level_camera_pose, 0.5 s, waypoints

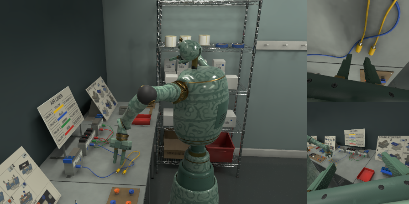R 176 377 2030, -83 17 -53, -54 -1 84, 110. L -190 772 1190, -14 91 -39, 94 1 -33, 30. Base. Camera 834, 0 34 94, 100 0 0
R544594757417517447446499584110 L453693548486591461594501467030 B500500500

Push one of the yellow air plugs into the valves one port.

R544594758417516447446499584110 L450702538486591461594501467024
